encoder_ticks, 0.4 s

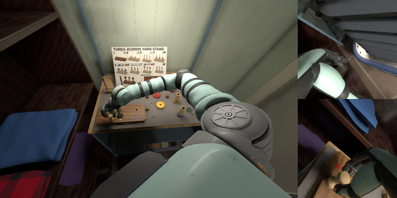R joints 60 47 -71 108 66 -59 45, 444 -53 910, 0 -1 -100, 64 77 -1, 26, tips 12 20 104, 18 59 105, 3 58 105. L joints -16 14 -32 42 -36 3 37, 39 246 466, -25 13 -96, -85 44 28, 81, tips 13 10 103, 18 -89 104, 3 -90 105. Torso joints 311. Base. Head -36 48. Camera 86 -46 1435, 50 -39 -77, -58 -81 4
2725,2578,1241,3280,2797,1380,2562,26,12,20,104,18,59,105,3,58,105,1866,2211,1687,2529,1639,2084,2475,81,13,10,103,18,-89,104,3,-90,105,311,0,0,2048,1643,2593

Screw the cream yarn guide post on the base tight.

2787,2545,1230,3075,3371,1365,1694,27,13,20,104,18,60,105,3,59,105,1866,2211,1687,2529,1639,2083,2475,81,13,10,103,18,-89,104,3,-90,105,311,0,0,2048,1644,2593
